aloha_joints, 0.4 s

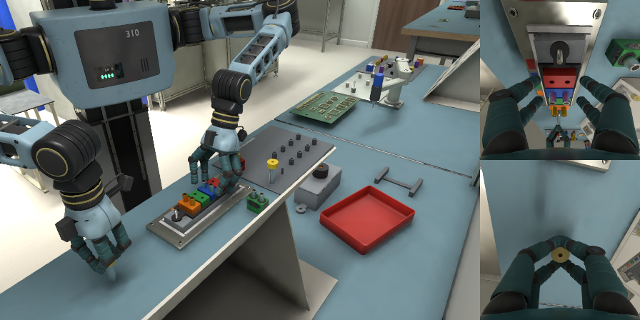R joints 88 45 -93 86 -91 85 -164, 533 -228 59, 0 0 -100, 90 43 0, 0, tips 19 -3 130, 19 4 130, -19 4 130, -19 -2 129. L joints 102 37 -113 108 -84 48 83, 462 37 60, 12 -38 -92, 96 27 1, 56, tips 18 36 131, 19 -36 131, -19 -35 131, -19 35 131. Torso joints 681. Base. Camera 997 -270 508, -68 50 -53, 60 80 -2
[1.776, 0.648, -1.977, 1.892, -1.464, 0.844, 1.451, 0.50, 0.018, 0.036, 0.131, 0.019, -0.036, 0.131, -0.019, -0.035, 0.131, -0.019, 0.035, 0.131, 1.531, 0.777, -1.632, 1.505, -1.595, 1.478, -2.861, 0.00, 0.019, -0.003, 0.130, 0.019, 0.004, 0.130, -0.019, 0.004, 0.130, -0.019, -0.002, 0.129, 0.681, 0.000, 0.000, 0.000]

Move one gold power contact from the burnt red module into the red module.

[1.809, 0.663, -1.942, 1.896, -1.402, 0.906, 1.411, 0.51, 0.018, 0.037, 0.131, 0.019, -0.036, 0.131, -0.019, -0.036, 0.131, -0.019, 0.036, 0.131, 1.531, 0.777, -1.632, 1.505, -1.595, 1.478, -2.860, 0.00, 0.019, 0.002, 0.128, 0.019, -0.005, 0.126, -0.019, -0.002, 0.127, -0.019, 0.004, 0.127, 0.681, 0.000, 0.000, 0.000]
